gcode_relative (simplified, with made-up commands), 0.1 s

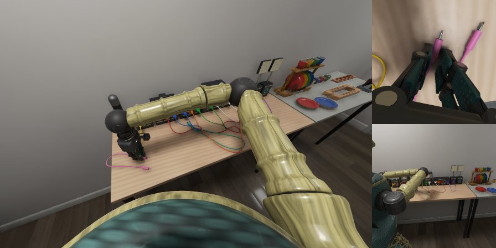R 427 264 871, 0 -3 -100, -100 3 0, 17. Base. Head 5 46. Camera 130 6 1415, 70 6 -72, 8 -100 0

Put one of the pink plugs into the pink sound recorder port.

G91 G1 X-0.6 Y0.0 Z-3.1 A0.0 B0.0 C-0.5 S16.8
